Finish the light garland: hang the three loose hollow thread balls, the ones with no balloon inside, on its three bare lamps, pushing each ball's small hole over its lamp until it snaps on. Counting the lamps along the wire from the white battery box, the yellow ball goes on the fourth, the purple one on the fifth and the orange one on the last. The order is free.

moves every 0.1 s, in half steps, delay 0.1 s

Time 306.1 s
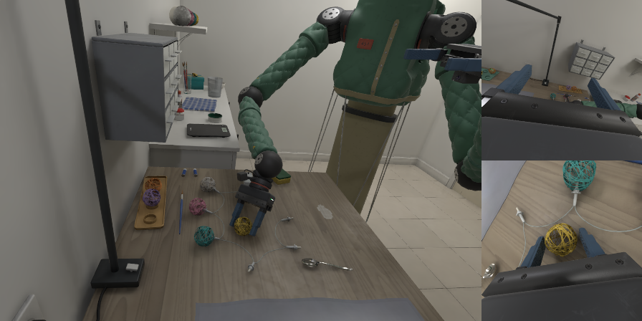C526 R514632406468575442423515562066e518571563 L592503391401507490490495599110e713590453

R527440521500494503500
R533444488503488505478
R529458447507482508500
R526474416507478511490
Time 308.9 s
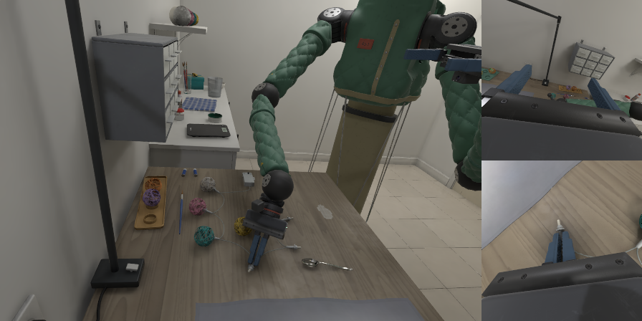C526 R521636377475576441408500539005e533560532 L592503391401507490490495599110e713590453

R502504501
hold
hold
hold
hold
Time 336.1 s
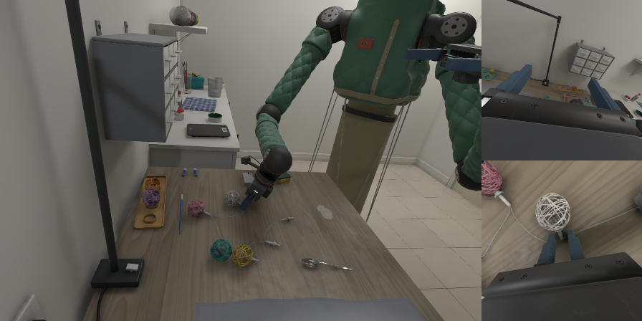C526 R515637439461591514533500594024e542588559 L592503391401507490490495599110e714590452

hold
R500498503498498499476
hold
hold
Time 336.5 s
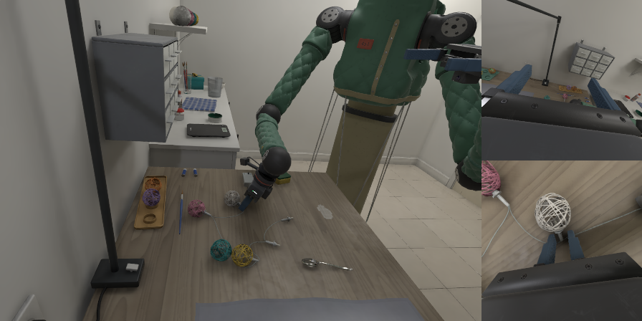C526 R514637439462591513532500595024e542588559 L592503391401507490490495599110e714590452

hold
hold
hold
hold
hold
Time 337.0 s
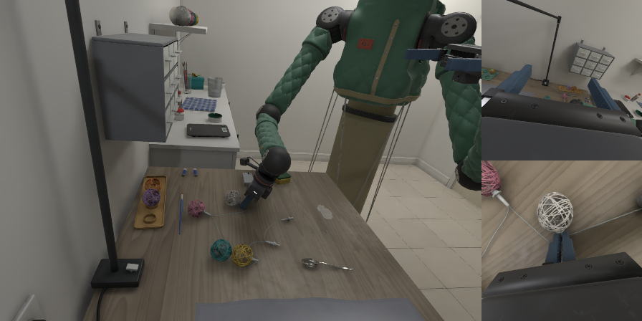C526 R514637439462592513532500595005e542588559 L592503391401507490490495599110e714590452

R488486511
R476478524499498502500
R461484536500494500500
R450492544500492500500
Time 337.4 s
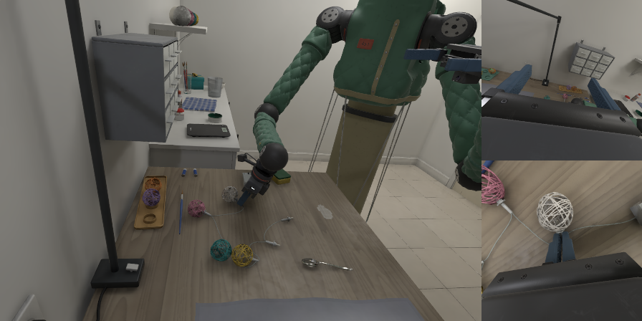C526 R510634443461591512530501595005e538588564 L592503391401507490490495599110e714590452

R447496547500494500500 L499496504
R446498549500494500500
R447498547500492500500
R450500544500492500500
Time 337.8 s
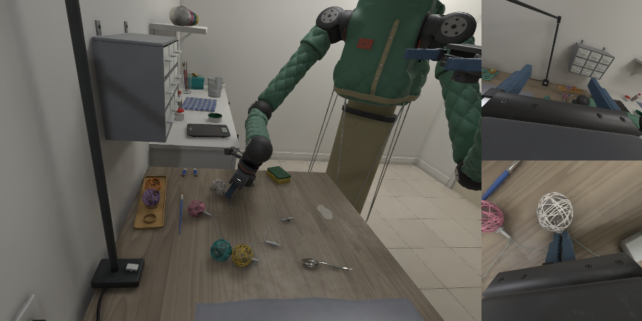C526 R498634453461591510525501597005e531588574 L592503391401507490490495599110e714590452

R463506534500494500500
R477512523500496500519
R490508513
R495502506
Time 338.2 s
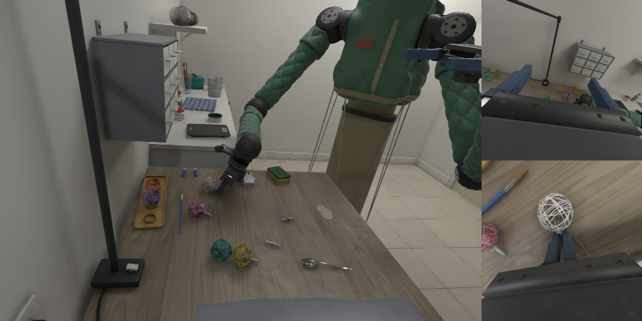C526 R492636458460591509522500598024e528587580 L592503391401507490490495599110e714590452

hold
R502492501
R514468498499496502500
R525442494499488502500
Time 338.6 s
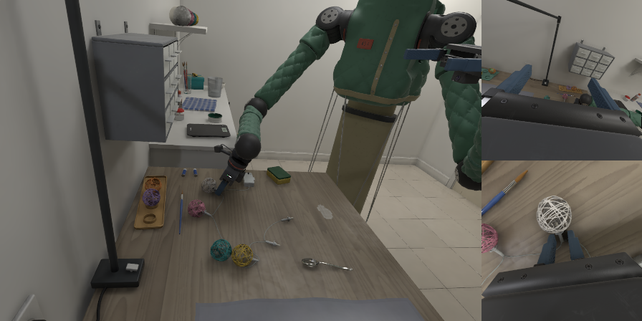C526 R493634458460591508521501598024e528587580 L592503391401507490490495599110e714590452

R528436481498478503500
R525448466498472503500
R517466452498468503500
R509482446498464506503
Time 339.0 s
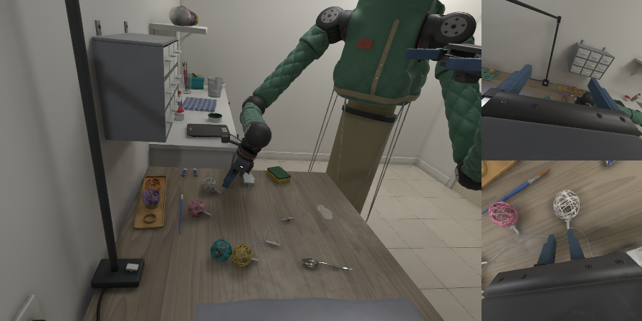C526 R498623451457590498501502600024e525584578 L592503391401507490490495599110e714590452

R508490445496462505500
R508490445496462505500
R508490445496462505500
R508490445496462505500
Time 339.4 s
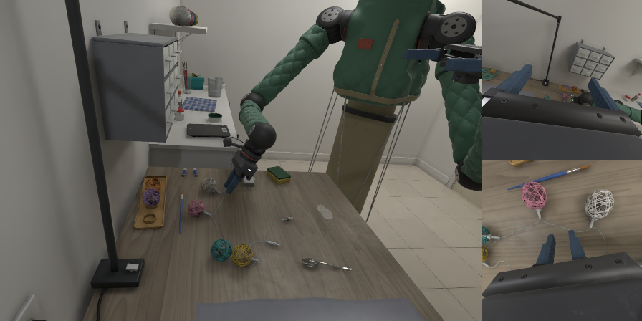C526 R500622438456588484472504596027e522580574 L592503391401507490490495599110e714590452

R508490445496464505500
R508490445496464505500
R508490445496462505500
R508490445496462505503
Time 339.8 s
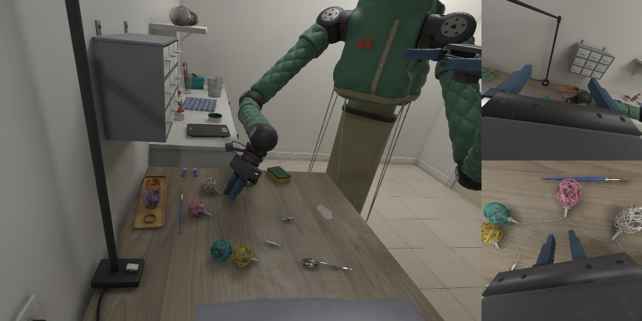C526 R502620425459586470447504585027e520575569 L592503391401507490490495599110e714590452

R507490447496462505500
R507490447496464505504
R505488445496464505500
R508490445496462505500e505482461
